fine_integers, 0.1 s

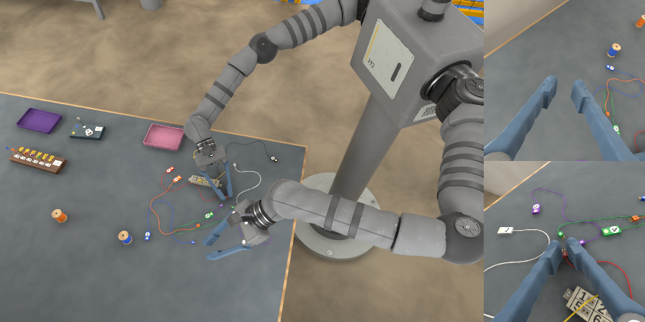R 637 99 19, -11 86 -50, 99 13 0, 7. L 730 318 186, 77 0 -64, 0 -100 0, 22. Camera 730 610 1016, -16 -52 -84, -95 31 -2
63716,9883,1850,-14641,-16623,-8498,713,73047,31784,18632,28414,84,13342,2184

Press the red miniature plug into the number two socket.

63699,9891,1380,-14679,-16673,-8466,751,73092,31799,18590,28418,86,13334,2184
